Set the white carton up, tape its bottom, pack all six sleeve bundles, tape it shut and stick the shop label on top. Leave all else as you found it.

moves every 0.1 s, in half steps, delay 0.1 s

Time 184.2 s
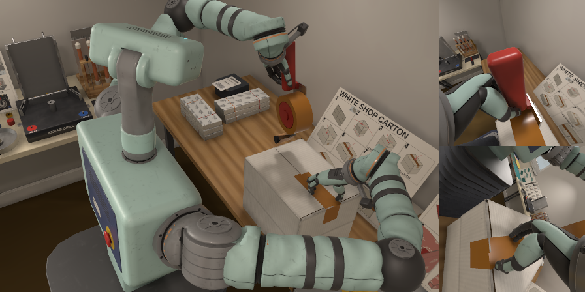C540 R563696432509597524409498542053t512507605i518573605m503572605e565646345 L540638476558582502545470416016t507476604i514449605m503447605e473601500

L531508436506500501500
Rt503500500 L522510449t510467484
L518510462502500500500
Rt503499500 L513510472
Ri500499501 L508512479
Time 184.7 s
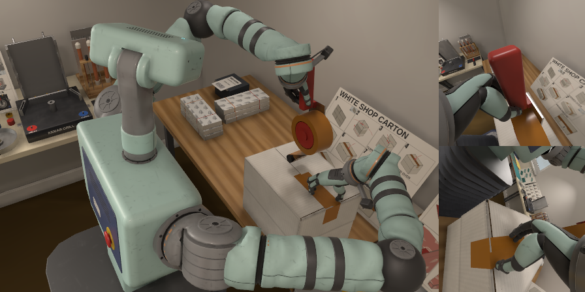C540 R563696432509597524409498542053t512507604i518573605m503572605e565646345 L548642461556583507547476415016t510477604i513448605m503448605e484600488

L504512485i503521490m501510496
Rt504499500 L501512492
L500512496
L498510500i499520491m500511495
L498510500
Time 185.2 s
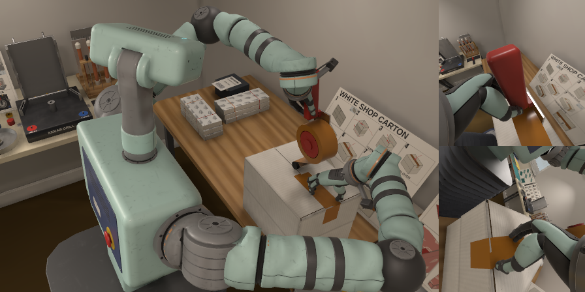C540 R563696432508597525409497541053t512507604i518572606m503572605e565646345 L550647458556583507546475415016t511477604i519449605m504447605e486603487

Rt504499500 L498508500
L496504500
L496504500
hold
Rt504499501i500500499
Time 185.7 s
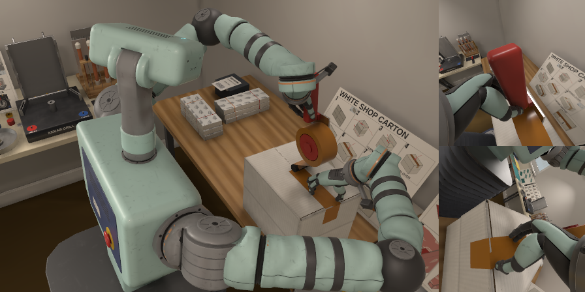C540 R563696432508597525409497541054t512506604i518572606m503572605e565647345 L549649458556582507546475415016t512477604i518449605m503448605e487604487

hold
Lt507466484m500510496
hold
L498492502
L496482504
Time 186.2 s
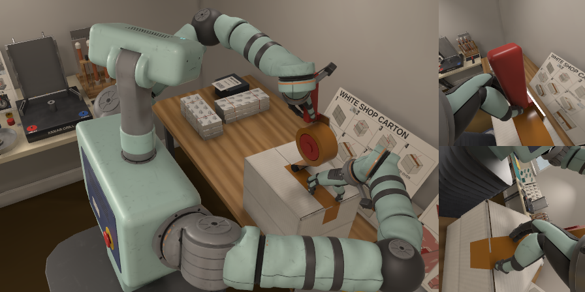C540 R563696432509597524409498542053t513506605i518572605m503572605e565646345 L549648458556583506546475415016t513477604i518449605m503448605e486603487

Rt504498500 L491480513
L484486520
L483496524
L483502526
L488508518
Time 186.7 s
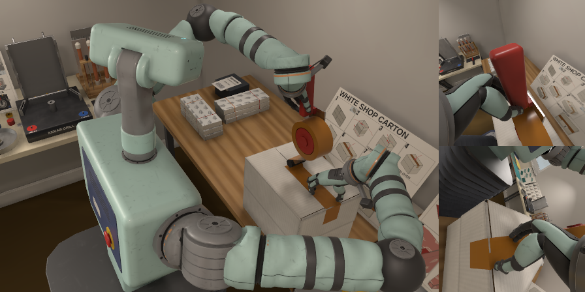C540 R563696432509597524409498542054t513505605i518572605m503572605e565646345 L547647463556583506546475415016t512477604i518449605m502448605e483602491

L493512509
Rt503500500 L498508502
hold
hold
hold
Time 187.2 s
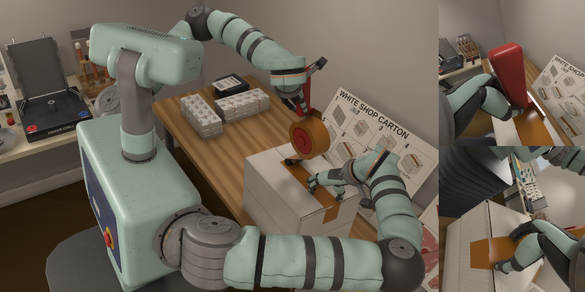C540 R563696432509597524409498541054t512506604i518572605m503572605e565646345 L546649465556582506546475415016t513477604i518449605m502448605e482603493

L494492501
L490482501
Rt504499500 L487482510e491500511
L484486518
L484494522
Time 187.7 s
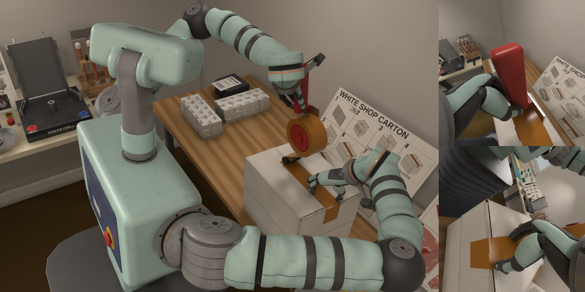C540 R563696432509597524409498542054t513506604i518572605m503572605e565646345 L544647466556583506546475415016t512477604i518449605m502448605e481602494

Ri500500501 L485502524
L490510515
L495512507
Ri500501500 L498506500
hold
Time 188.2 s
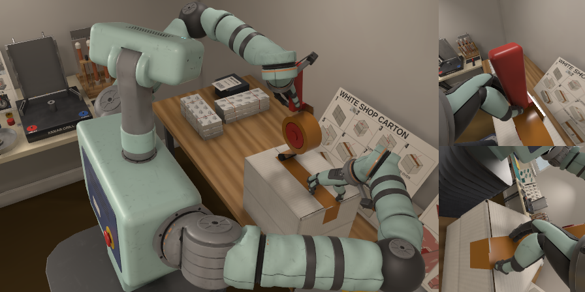C540 R563696432508597524409497541054t513506604i518572606m503572605e565646345 L542649471556583506546475415016t513477604i518449605m502448605e478604499

hold
hold
L498492504
L497482506
L493480511
L487486514
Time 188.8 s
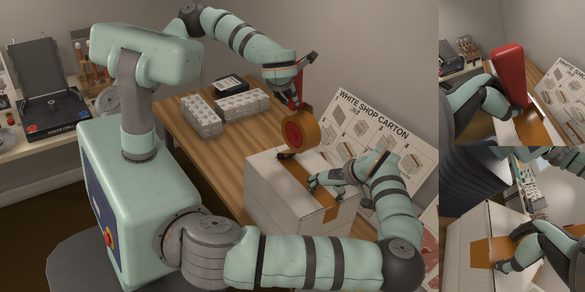C540 R563696432508597524409497541054t513506604i518572605m503572605e565646345 L541647472556583506546475415016t513477604i518449605m502448605e476603499

L486494516
L488502518
Rt503499501i501501500 L491510513
L495512507
L498506500
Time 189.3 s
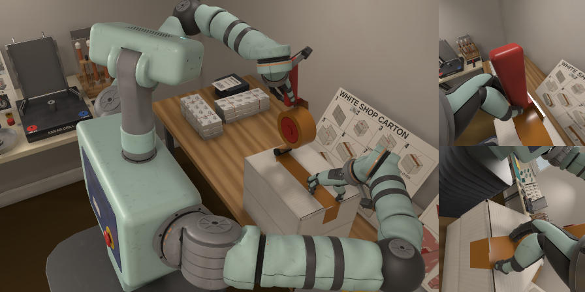C540 R563696432508597524409497541054t513506604i518572605m503572605e565646345 L539648476556583506546475415016t513477604i518449605m502448605e473603502

L498502498
Ri499500500
Rt503499500i499499500
L500500500
L498492502
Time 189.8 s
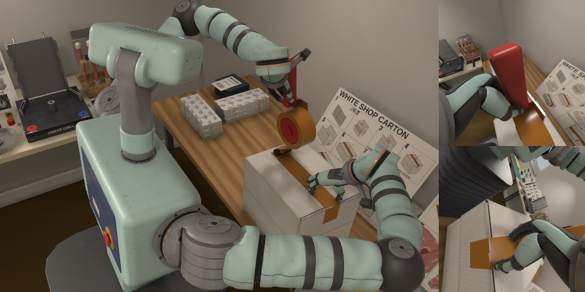C540 R563696432509597524409498542054t513506605i518573605m503572605e565646345 L539649476556582506546475415016t513477604i518449605m502448605e473604503

L497482506
L493480513
Rt503499500 L488486516
L486494520
L486502520
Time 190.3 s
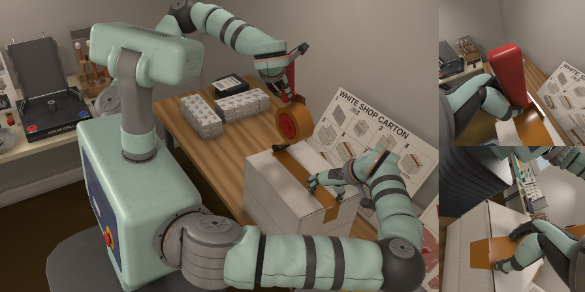C540 R563696432509597524409498542054t513506605i517572605m503572605e565646345 L537646480556583506546475415016t513477604i518449605m502448605e470603505

Ri501500500 L489510513
L495512507
Rt503500500 L498506502
hold
hold
hold
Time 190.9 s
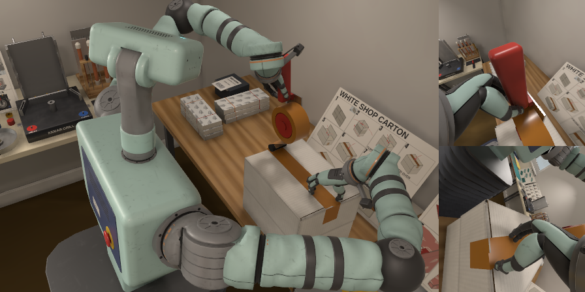C540 R563696432509597524409498542054t513506605i518573605m503572605e565646345 L536649482556583506546475415016t513477604i518449605m502448605e468604507

L498496502498500498500
Rt502500500 L495490507494500499500
L488490518489500495500
L481492528483500490500
L471498548474500485500
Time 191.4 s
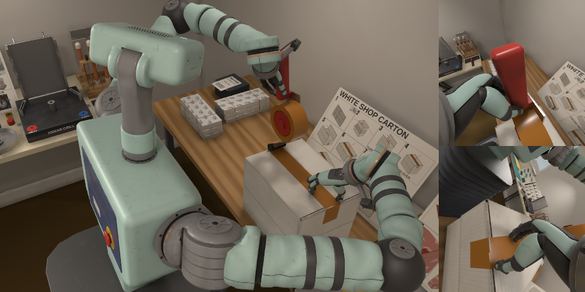C540 R563696432508597524409497542054t513506604i518573605m503572605e565646345 L534648485559581500545467417016t513477604i518449605m502448605e463607512

Ri500499500 L461504565465500480500e413566567
L455516582457500477500e385582568
L452530592451500474500e361578553
L451546596446500470500
L451560594442500469500
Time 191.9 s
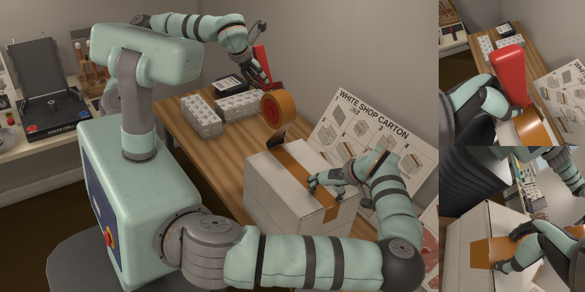C540 R563696433508597524409497542054t513506604i518573605m503572605e565646344 L523655507575559470533428439016t512477604i518449605m502447605e429626527

Rt502500500 L456574586442502469500
Ri499500500 L463584577442500469500
L470594568444498468500
L474600557446498470500
L483600542453498473500
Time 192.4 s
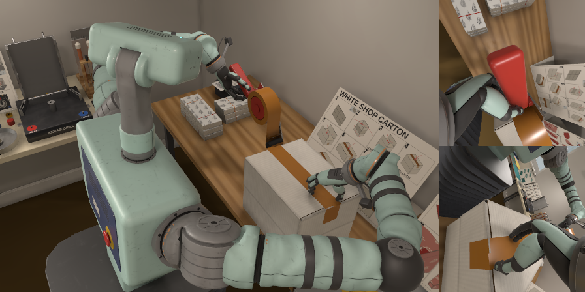C540 R563696433508597524409497542055t513505604i517572605m503572605e565646345 L514676525585518450510402482017t512477604i518449605m502447605e409632524

L489594527457498475500
Rt502501501 L493578513463498478500e511574509
L496562504472498483500
Rt501502501 L500544498480500488500
Ri501500500 L501532494485500492500
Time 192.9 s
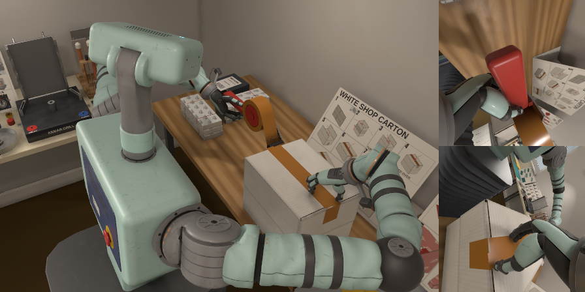C540 R563696433509597524409498542055t513505605i517572605m503572605e565646345 L512698531585484451491402516017t512477604i518449605m502447605e410652526

Rt501502500 L503516490t508466483i499519491
L504504485496498498500
L505498489
hold
Rt501502500
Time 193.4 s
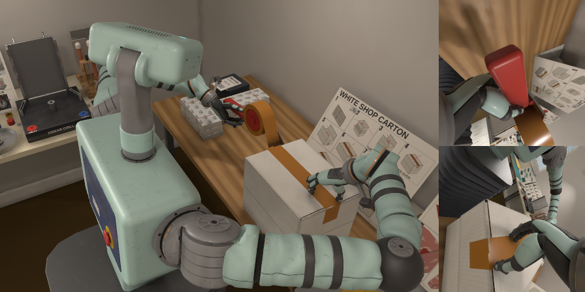C540 R563696433509597524409498542055t513505604i518572605m503572605e565646345 L513701530586481452489403520017t514477604i521449605m503447605e411655526

hold
Rt500503500 L500494496
Ri500501500 L495492507
L488486520
L478470535500500502500
L471456544501498506500
L472468534489488511500
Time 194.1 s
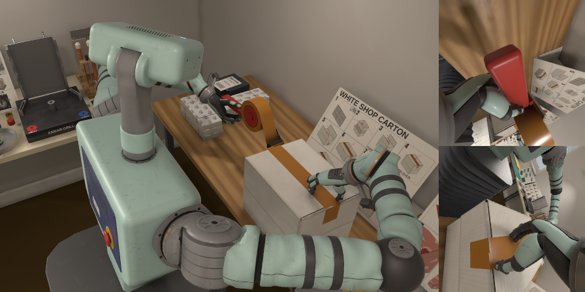C540 R563696433509597524409498542054t513506604i518573605m503572605e565646345 L509697536586483452491402519017t514477604i521449605m502447605e409651526

L474490515472478515500
Ri500500501 L476514501458472519500
L477530495450468522500
L477536493448466522500
L477536491448466522500t505466483i496521491m501512495
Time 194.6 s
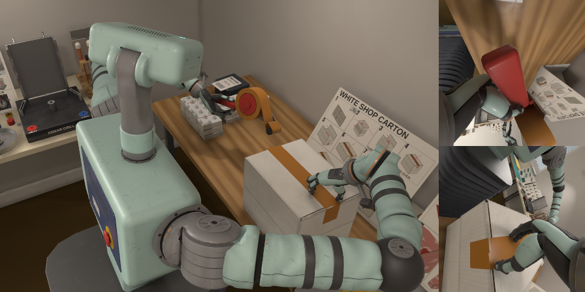C540 R563696432508597524409497542054t513506604i518573606m503572605e565646345 L503699540596487476500411545017t515477604i521448605m502447605e405648525

L477536491448466522500
L479534492448466520500
Ri500500499 L479534492448466520500t501467483m502508496
L479534492450466522500
L479532494450468522500t494468484m501505498
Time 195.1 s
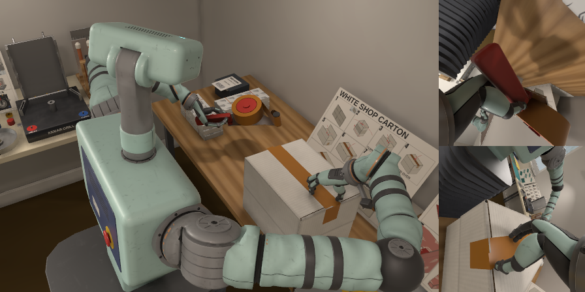C540 R563696433508597524409497542054t513506604i518572606m503572605e565646345 L496712540598510514493447585013t523475604i515447605m503451604e402648524

L479532494450468522500e500498500
L481532494450466522500e504496502
Rt501503501 L481534496452466520500t492468484m500506497e500506500
L483540496456470517500
L485552496464476516500t491468484
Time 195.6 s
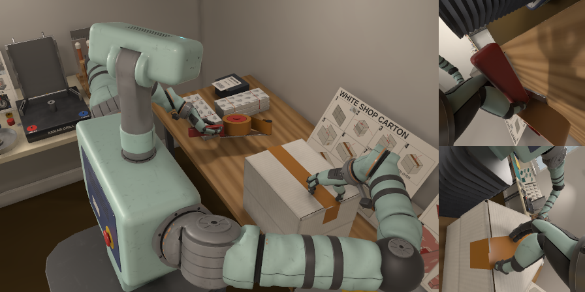C540 R563696433509597524409498542054t513506604i518573605m503572605e565646345 L491722540586539532472485595014t522475604i515447605m503450604e402648524

L492562497479484509500
Rt501504500 L496568496490494503500
L498556498498498500500t492468484i502523490m501508497
L500542498
L500530498t497470485m501512495
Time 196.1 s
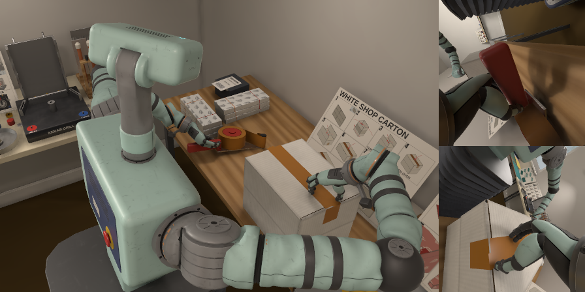C540 R563696432509597524409498542054t512506605i518573605m503572605e566646345 L489741540579552533461501592016t513474604i516446605m503446605e405662524

L500520498
hold
hold
Rt502503500 Lt504469486i499522491
hold
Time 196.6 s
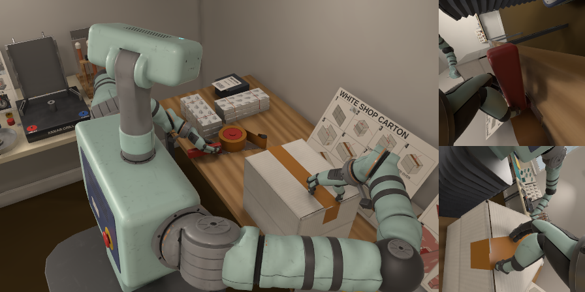C540 R563696432509597524409498542054t512506605i517573605m503572605e566646345 L489744540579552534460501592016t508475603i517447605m503446605e405665523

Ri500500501 L500498500500500498500
hold
Rt503503500 Lt505468485i496521491
hold
L500498500502500498500
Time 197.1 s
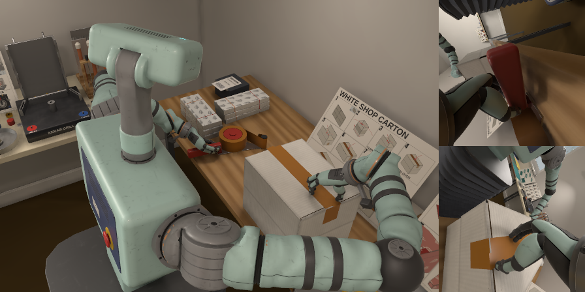C540 R563696432508597524409497542054t512506605i518573606m503572605e566647345 L489744540579551533460502592016t509475603i519448606m503446605e405665523

L500496498t506468485i498521490
hold
hold
Ri500500499 Lt507469486i501521491
L500496500498500502500t504484495i501510497m500506498
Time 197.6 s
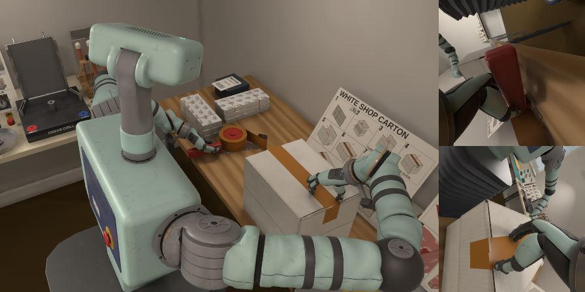C540 R563696432508597524409497541054t513506604i518573606m503572605e566647345 L489744540580550534460502592016t508475603i515447605m503446605e405665523

Lt501500500i501500500m500500501
Lt500501500i502499500m500499500
Rt502503500 Lt500501500i500498500m500498500
Lt500501500i500498500m500498499
Lt500502500i500497500m500497500
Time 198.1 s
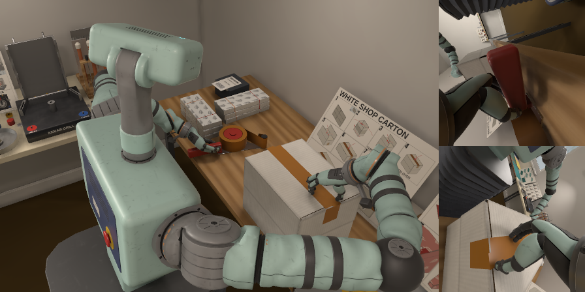C540 R563696433509597524409498542054t513506604i518572605m503572605e566646345 L489744540579551533460503592021t508478604i516445605m503444606e405665523

Ri500500501 Lt502508500i501492500m500492500
Lt503508500m500493500
Lt503505501i502494500
Lt503502501
Li501499500
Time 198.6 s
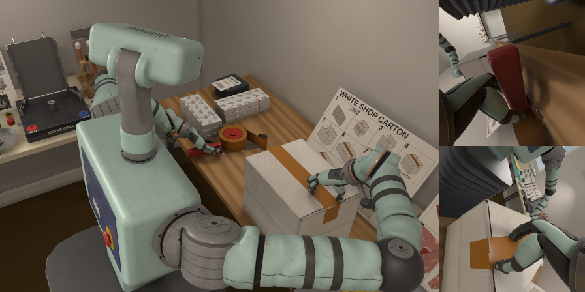C540 R563696432508597524409497542054t513506604i518572606m503572605e566647345 L489744540579551533460503592037t512486605i518436605m503436606e405665523

hold
hold
L500484498503500506500t500502500i500498500m500497500
Ri500501499 L500470498503502508500t500504500i500495500m500495500
L500446498
L500428498
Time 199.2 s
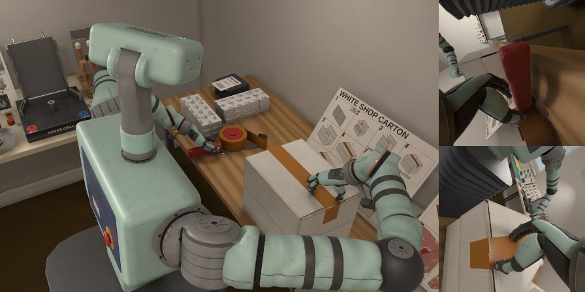C540 R563696433508597524409497542054t513506604i518573605m503572605e566647345 L489738540578553533461500592044t512488605i518432606m503432606e404658524

L500436498
L500454498
Ri500499501 L500474498
hold
Rt502503501
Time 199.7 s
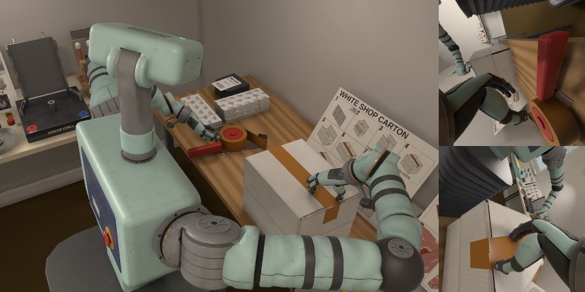C540 R563696432508597524409497542054t513506604i518573605m503572605e566646345 L489728540578553533461500592046t512489605i518431605m503431606e402650524

hold
L500502498t500496500i500503500m500503500
L502522500500502500500t501495500i500502500m500502500
L502546502500504502500t501484498i500509499m500505499
Ri500500499 L502564502500504504500t500498500i500503500
